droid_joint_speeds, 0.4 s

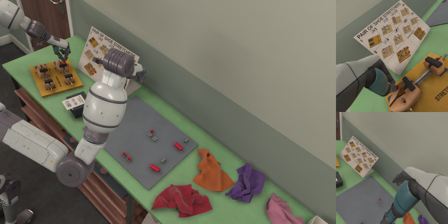R joints 30 67 47 108 75 -111 0, 465 -672 459, 0 0 -100, 100 0 0, 119, tips 21 -14 152, 30 130 154, 6 130 155. L joints 124 30 -128 95 -117 23 -134, 792 33 87, 7 0 -100, -75 65 -5, 0, tips 22 -49 154, 25 -67 156, 9 -54 93. Torso joints 485. Base. Camera -294 -1129 1303, 64 22 -74, 46 -88 13

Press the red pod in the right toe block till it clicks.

[0.00, 0.00, 0.00, 0.00, 0.00, 0.00, 0.00, 0.00, 0.000, 0.000, 0.000, 0.000, 0.000, 0.000, 0.000, 0.000, 0.000, -0.08, 0.02, 0.08, -0.01, -0.11, 0.11, 0.22, 1.00, 0.003, -0.033, -0.011, 0.005, 0.031, -0.011, 0.000, 0.000, -0.009, 0.000, 0.000, 0.000, 0.000]
